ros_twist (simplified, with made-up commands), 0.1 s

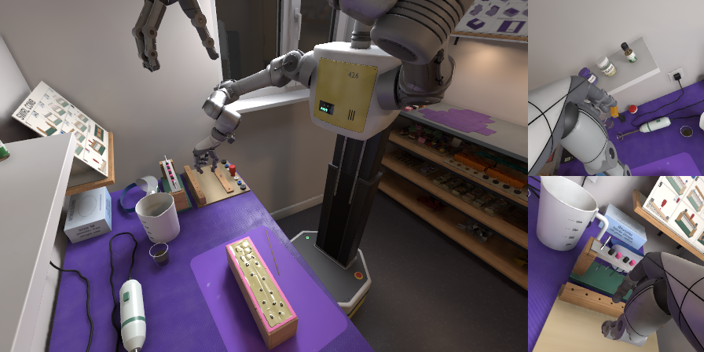R 509 -327 121, 2 -1 -100, 88 -47 2, 17, tips 15 27 134, 17 74 135, 7 47 80, -11 44 71. L 675 -6 606, 0 0 -100, -100 0 0, 104, tips 9 10 133, 25 -112 135, 6 -113 135, -11 -113 131. Base. Camera 893 461 687, -54 -61 -58, -74 67 -1

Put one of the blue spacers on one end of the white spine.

right_twist: {linear: {x: -0.220, y: 0.068, z: -0.066}, angular: {x: 0.03, y: 0.04, z: -0.41}}
right_gripper: {position: 0.016}
right_thumb: {thumb_x: 0.000, thumb_y: 0.000, thumb_z: 0.000}
right_index: {index_x: 0.000, index_y: 0.000, index_z: 0.000}
right_middle: {middle_x: 0.000, middle_y: 0.000, middle_z: 0.000}
right_ring: {ring_x: 0.000, ring_y: 0.000, ring_z: 0.000}
left_twist: {linear: {x: 0.000, y: 0.000, z: 0.000}, angular: {x: 0.00, y: 0.00, z: 0.00}}
left_gripper: {position: 0.104}
left_thumb: {thumb_x: 0.000, thumb_y: 0.000, thumb_z: 0.000}
left_index: {index_x: 0.000, index_y: 0.000, index_z: 0.000}
left_middle: {middle_x: 0.000, middle_y: 0.000, middle_z: 0.000}
left_ring: {ring_x: 0.000, ring_y: 0.000, ring_z: 0.000}
cmd_vel: {linear: {x: 0.000, y: 0.000}, angular: {z: 0.00}}
